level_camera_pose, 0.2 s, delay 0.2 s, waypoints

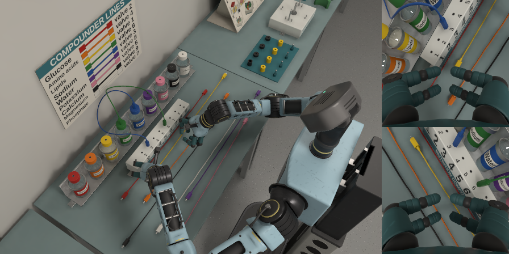R -17 1212 766, -60 80 0, -40 -31 86, 13, tips 19 -15 109, 19 15 109, -19 15 109, -19 -15 109. L -149 1187 603, -28 81 52, 95 32 1, 14, tips 19 15 109, 19 -15 109, -19 -15 109, -19 15 109. Base. Camera 1281, 1 83 56, 100 -1 0
R496803442440580500460469586013t500500500i500500500m500500500r500500500 L463797401472581552595532501014t500500500i500500500m500500500r500500500 B500500500

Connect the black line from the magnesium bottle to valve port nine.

R506806447465594497436479574013i500500501 L460802381488594532594521474014t500501501m500501500
